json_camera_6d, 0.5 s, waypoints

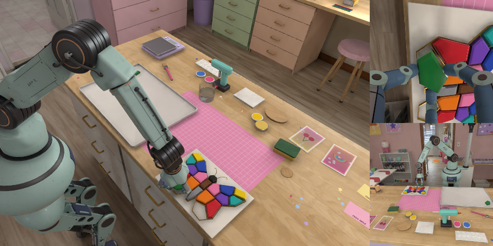R -24 223 958, 10 57 82, 96 -27 7, 42, tips 0 -29 146, 26 14 147, -24 14 146. Base. Camera 891, 2 -70 -71
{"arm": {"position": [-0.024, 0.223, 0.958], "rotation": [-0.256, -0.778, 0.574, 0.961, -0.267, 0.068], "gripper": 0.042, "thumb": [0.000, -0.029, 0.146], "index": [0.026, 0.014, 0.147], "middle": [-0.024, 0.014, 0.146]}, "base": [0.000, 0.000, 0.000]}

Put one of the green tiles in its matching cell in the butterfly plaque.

{"arm": {"position": [-0.023, 0.234, 0.973], "rotation": [-0.258, -0.804, 0.536, 0.964, -0.248, 0.091], "gripper": 0.027, "thumb": [0.000, -0.022, 0.144], "index": [0.013, 0.008, 0.142], "middle": [-0.014, 0.010, 0.143]}, "base": [0.000, 0.000, 0.000]}
